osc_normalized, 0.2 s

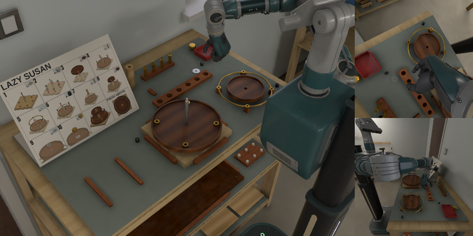R 569 -176 147, 55 10 -83, -74 -39 -54, 20, tips 15 22 125, 15 70 126, 6 44 74, -10 40 66, -22 39 59. Base. Camera -291 785 1066, 53 -48 -70, -68 -74 0

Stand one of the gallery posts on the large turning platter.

[0.063, 0.017, -0.015, -0.072, 0.115, 0.192, 0.71, -0.001, -0.010, -0.006, 0.000, -0.027, -0.003, 0.000, 0.001, -0.008, 0.000, 0.000, 0.000, 0.000, 0.000, 0.000, 0.000, 0.000, 0.000]
